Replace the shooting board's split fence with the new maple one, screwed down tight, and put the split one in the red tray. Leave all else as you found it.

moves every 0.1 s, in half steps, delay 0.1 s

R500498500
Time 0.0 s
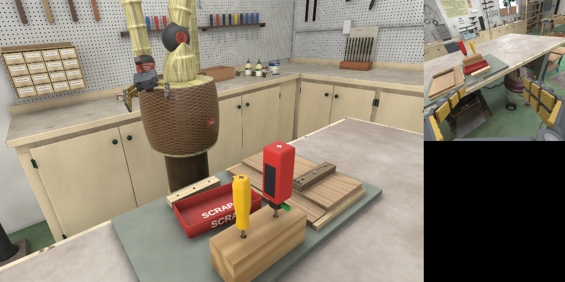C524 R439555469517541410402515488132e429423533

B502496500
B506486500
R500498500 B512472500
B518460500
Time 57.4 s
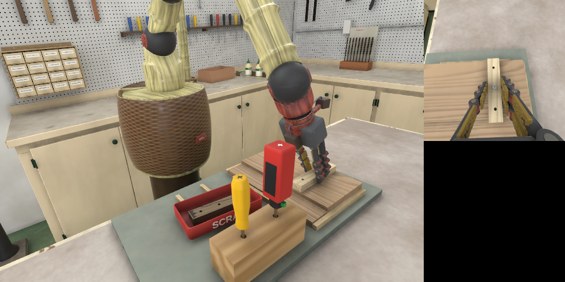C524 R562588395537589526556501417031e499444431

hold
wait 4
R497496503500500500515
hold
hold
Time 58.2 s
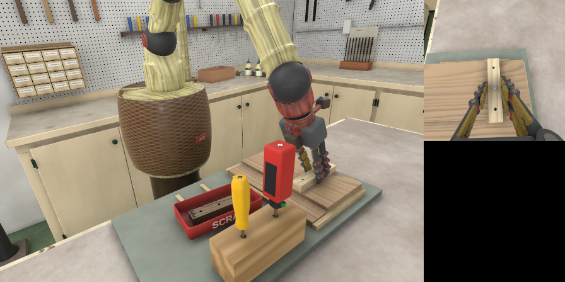C524 R562588395537589526557501418031e499444431

hold
hold
hold
R500494503
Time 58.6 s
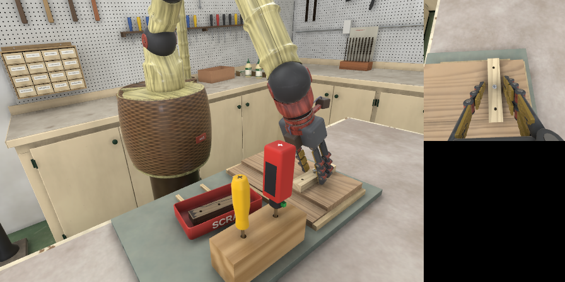C524 R562588395537589526556501417046e499444431

R502482501498502499500
R500464500498502499534
R494434495496500502500
R486412486494498508500
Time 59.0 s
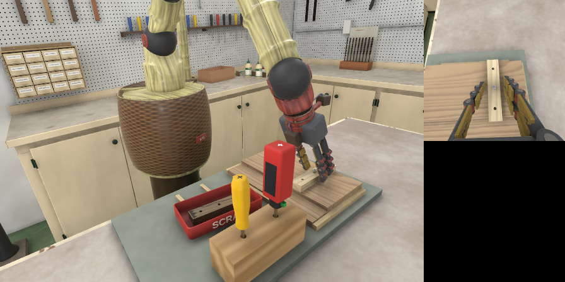C524 R562585395537589525556500417046e498442433

R474400469489500517500
R462400454486500524500
R457400445483500527500
R457402442480500528500
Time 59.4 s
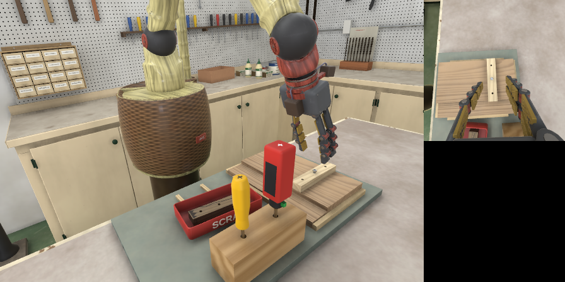C524 R557567389528594519556500417062e493430439

R455404441480498528500
R452408438480498528500
R444422432484500526500
R438438424487500520500
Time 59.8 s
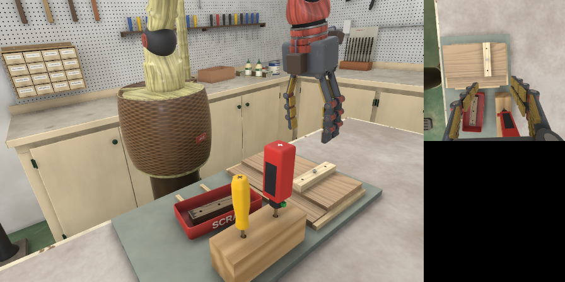C524 R548549377511599507557499418080e490422445

R436462420492500514500
R439480423495500509500
R452494441
R467498461
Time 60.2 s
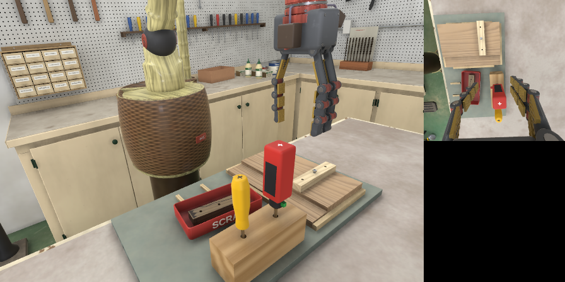C524 R537540361501600501557500418080e487423441

R481498482
R488496493
hold
hold
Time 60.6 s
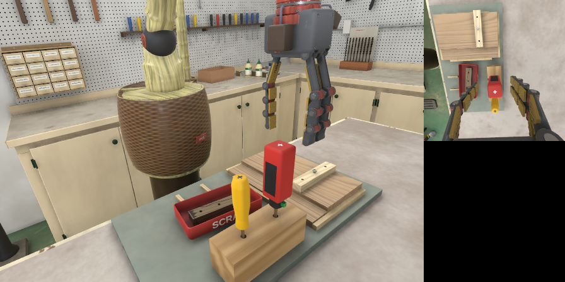C524 R532541355500600501557500418080e485425438

hold
R485516493500498500500
R473540483499498502480
R468572482499498502500
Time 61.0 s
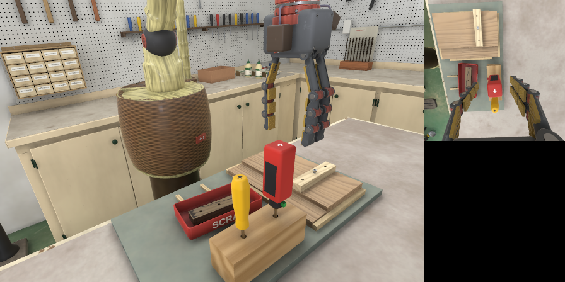C524 R531542354500600500558500418080e485425437

R477590487
R488588496498498499500
R497572503
R501544506
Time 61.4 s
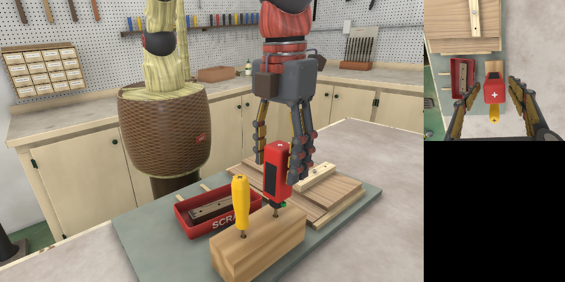C524 R526559351500600500559501419068e486433430

R499524507
hold
R497500503
hold
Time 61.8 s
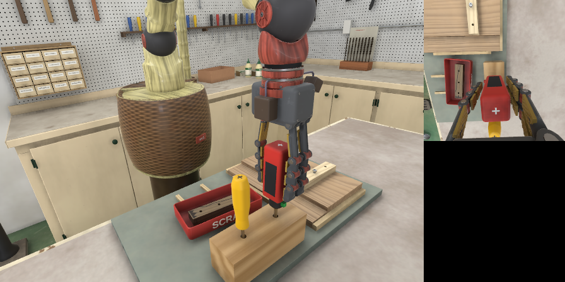C524 R526566351500600500559500419060e486436429

R500498503500500500460
R500496503500500500460
R499496504500500500460
hold
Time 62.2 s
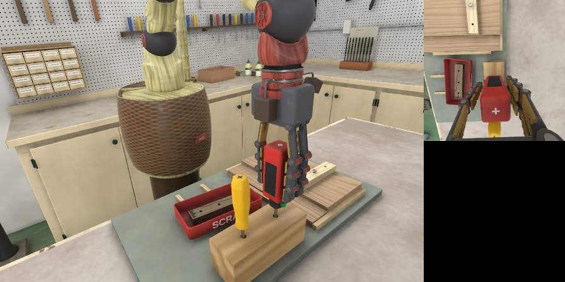C524 R526566351500600500559500419060e487436428

hold
R500496503500500500460
R500496503500500500460
R500496503500500500460
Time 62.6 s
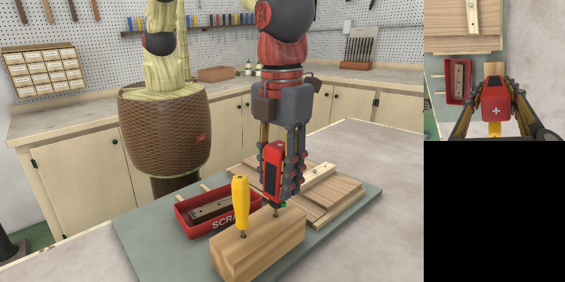C524 R526566351500600500559500419044e486436428

R499496504500500500490
R499496504500500500490
R499496504500500500490
hold
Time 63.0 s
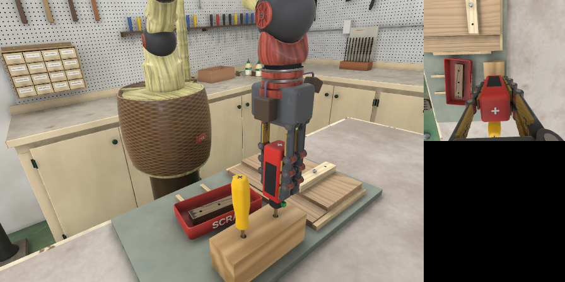C524 R526566351500600500559500419041e486436428

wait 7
R501496506
hold
hold
R499482504
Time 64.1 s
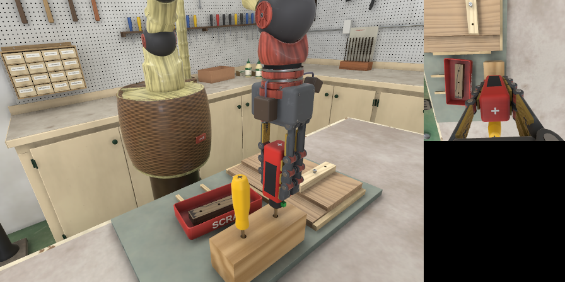C524 R526566351500600499559500419041e487436429

R499466504
R499440504
R499426504
R499420504
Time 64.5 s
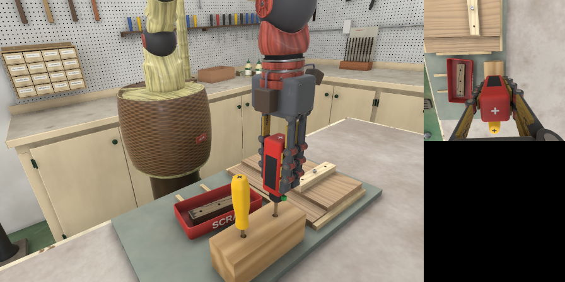C524 R526561351500600500559500419041e486433430

R497430503
R499450502
R499472502
R500488503
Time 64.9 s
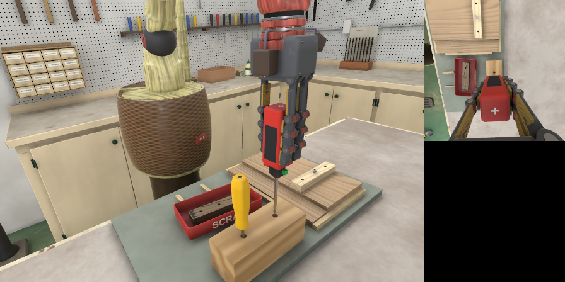C524 R526548351500600500559500419041e484428434

R500492503
hold
hold
R516494525
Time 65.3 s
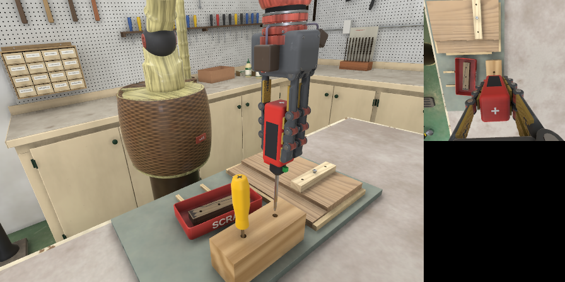C524 R526547351500600500559500419041e484428434

R534496548
R556498573
R568496588498500499500
R573498594
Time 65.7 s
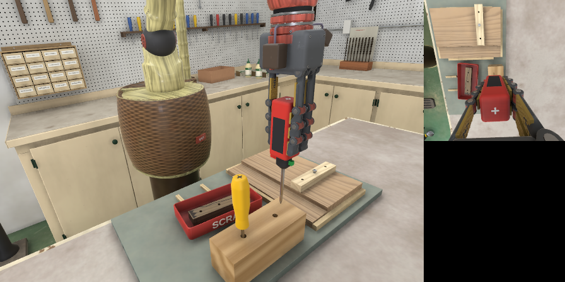C524 R532547359500600500559500419041e486425439

R573496594
R570498595501500498500
R571498593
R567498589
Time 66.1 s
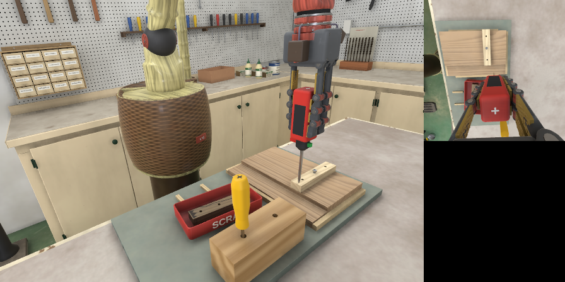C524 R547548378500600499559499419041e492421449

R562498583501500498500
R547500563
R529504541500500497500
R512506520
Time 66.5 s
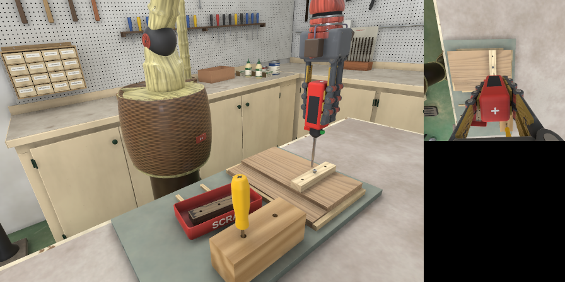C524 R560549394500600498559499419041e497419456

R504506508
hold
hold
R497496500
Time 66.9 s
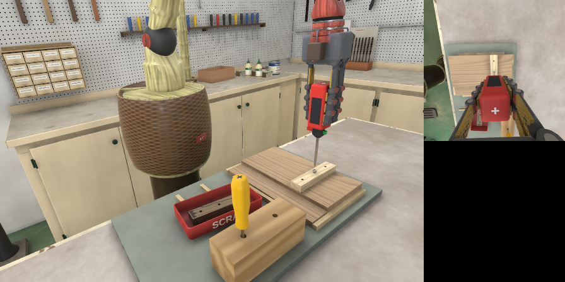C524 R562551397501600499559499419041e499420457

hold
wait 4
R496494499
R494494498
hold
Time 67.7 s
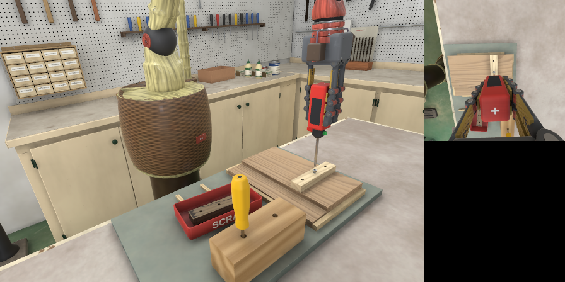C524 R562551397501600499559498419041e499420457

hold
hold
R499500502
R500506500
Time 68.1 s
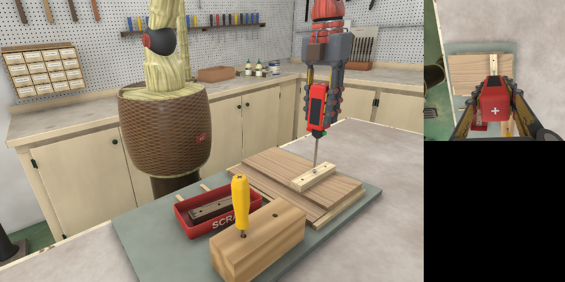C524 R561551396501600499559498419041e498420457

R499508502
R499506502
hold
R497498500
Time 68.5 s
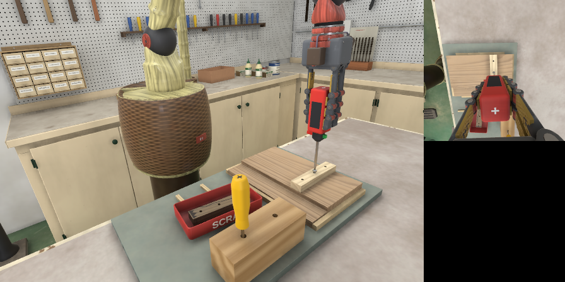C524 R562553396501600499559499419041e499421456

hold
hold
R497498500
R497502500
R497506500
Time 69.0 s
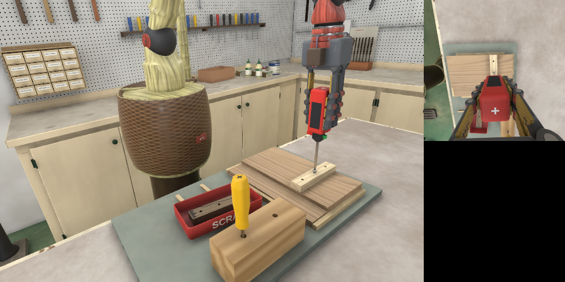C524 R562553396501600499559499419041e500421456

hold
R496506499
hold
R497508500
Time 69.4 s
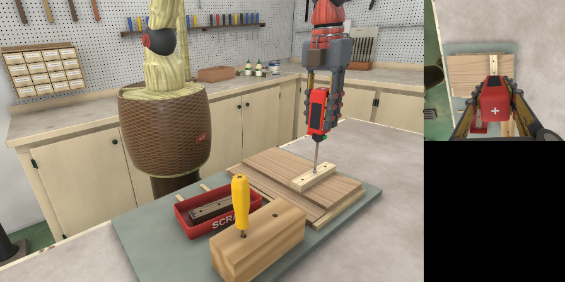C524 R562553396501600499559499419041e500422456

hold
hold
hold
hold
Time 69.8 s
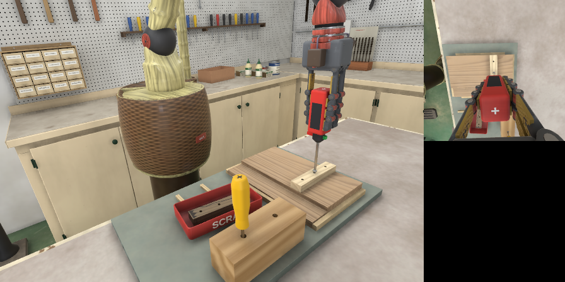C524 R562554396501600499559499419041e500422455

R494508501
hold
hold
hold
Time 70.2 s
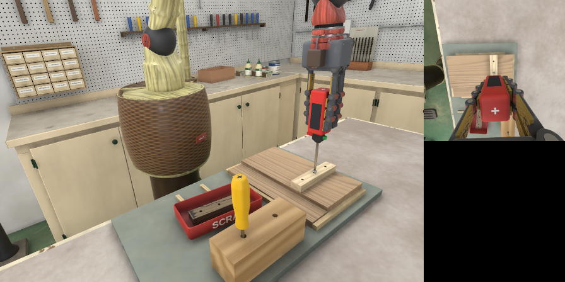C524 R562554396501600499559499419041e500422455

hold
hold
hold
hold
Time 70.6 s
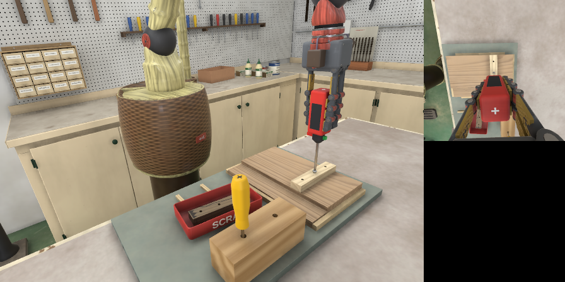C524 R562554396501600499559499419041e500422455

hold
R496508499
hold
hold
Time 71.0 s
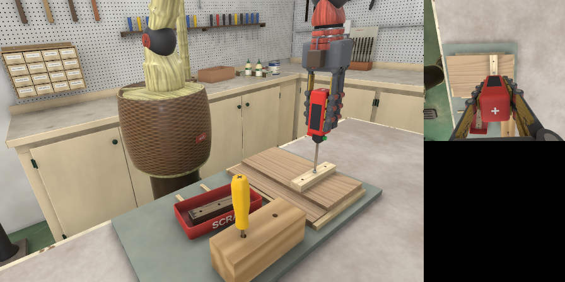C524 R562554396501600499559499419041e500422455

hold
hold
hold
R496508502
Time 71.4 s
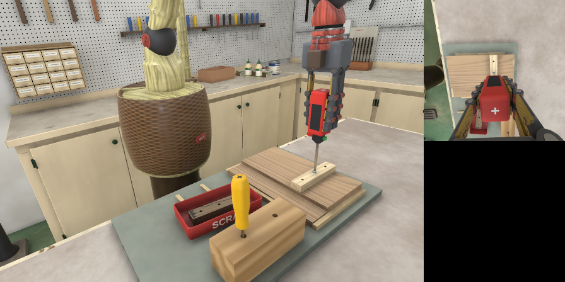C524 R562554396501600500559499419041e500422455

hold
hold
hold
hold
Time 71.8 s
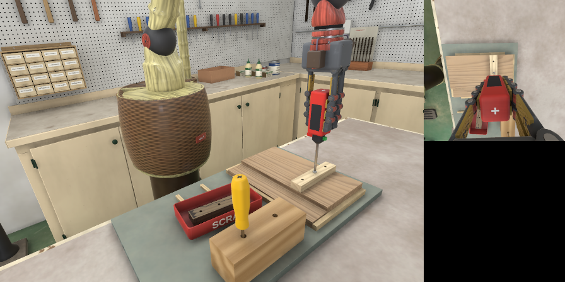C524 R562554396501600499559499419041e500422455

hold
hold
R496508499
hold
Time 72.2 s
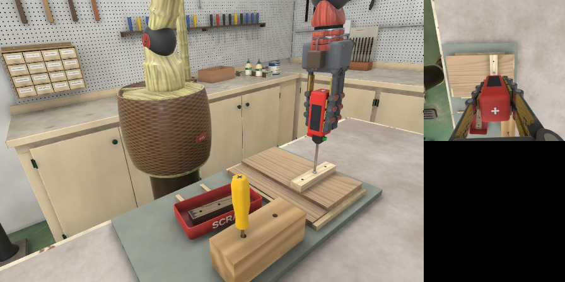C524 R562555396501600499559499419041e500422455

hold
hold
hold
hold
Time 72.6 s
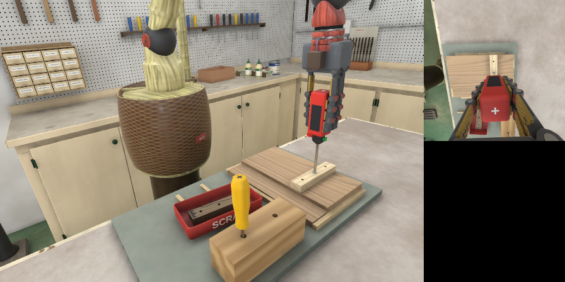C524 R562555396501600499559499419041e500422455

R496508502
hold
hold
hold
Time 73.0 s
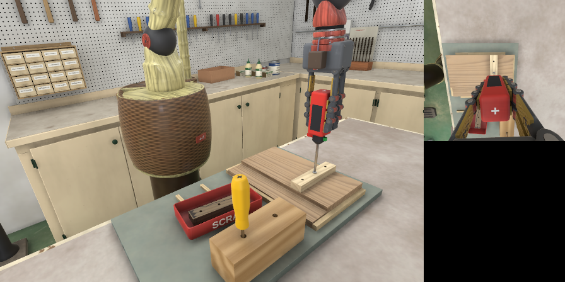C524 R562555396500600499560499420041e501423455

hold
hold
R494508501
hold
hold
